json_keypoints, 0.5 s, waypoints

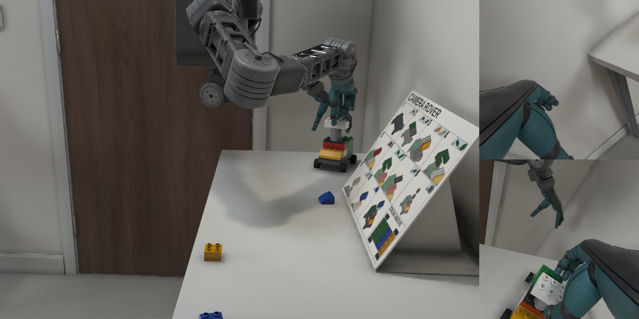R 377 -99 146, -3 0 -100, 30 95 0, 49, tips 15 15 124, 24 78 126, 7 79 125, -10 40 66. L 361 232 41, 1 0 -100, -100 0 -1, 96, tips 15 12 123, 21 -106 124, 4 -106 125, -13 -107 122. Base. Camera 359 -1556 449, -17 94 -29, 98 18 1
{"right": {"points": [381.0, -99.8, 265.7, 367.3, -132.1, 145.9, 387.7, -66.4, 145.6], "thumb": [15.1, 14.9, 124.4], "index": [23.9, 78.4, 125.5], "middle": [6.6, 78.7, 125.4], "ring": [-10.0, 40.3, 66.1]}, "left": {"points": [359.8, 231.5, 161.0, 302.5, 231.7, 40.6, 418.5, 232.1, 41.3], "thumb": [15.0, 12.0, 123.1], "index": [21.1, -105.7, 124.2], "middle": [4.0, -106.2, 125.3], "ring": [-12.6, -106.9, 121.5]}, "base": [0.0, 0.0, 0.000]}

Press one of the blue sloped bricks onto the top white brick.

{"right": {"points": [359.1, -124.3, 296.6, 340.0, -153.6, 176.7, 372.3, -92.5, 176.6], "thumb": [14.8, 14.1, 124.4], "index": [23.9, 78.4, 125.6], "middle": [6.5, 79.4, 125.4], "ring": [-10.0, 40.4, 66.3]}, "left": {"points": [359.7, 231.3, 160.9, 302.5, 231.5, 40.6, 418.5, 231.9, 41.3]}, "base": [0.2, 0.3, 0.001]}
